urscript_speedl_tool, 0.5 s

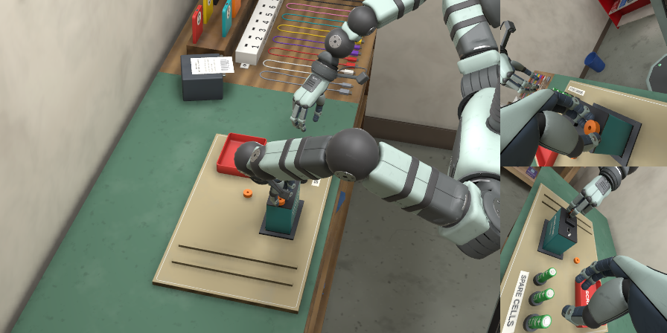R 164 1237 1558, 0 100 0, -75 1 -66, 34, tips 12 16 104, 20 63 105, 5 62 105, -8 34 55. L 93 1272 1329, 0 100 0, -59 0 -81, 15, tips 12 -25 104, 20 -52 105, 5 -53 105, -8 -35 48. Base. Camera 2236, 1 66 75, 100 -2 0

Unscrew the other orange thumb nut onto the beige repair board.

speedl(in_tool([0.001, 0.000, 0.000, 0.00, 0.00, 0.00]), a=5) # right
rq_move(146) # right
set_thumb([0.000, 0.000, 0.000]) # right
set_index([0.000, 0.000, 0.000]) # right
set_middle([0.000, 0.000, 0.000]) # right
set_ring([0.000, 0.000, 0.000]) # right
speedl(in_tool([0.004, 0.001, 0.000, 0.01, 0.00, -2.03]), a=5) # left
rq_move(253) # left
set_thumb([0.000, 0.000, 0.000]) # left
set_index([0.000, 0.000, 0.000]) # left
set_middle([0.000, 0.000, 0.000]) # left
set_ring([0.000, 0.000, 0.000]) # left
set_base([0.000, 0.000, 0.000])
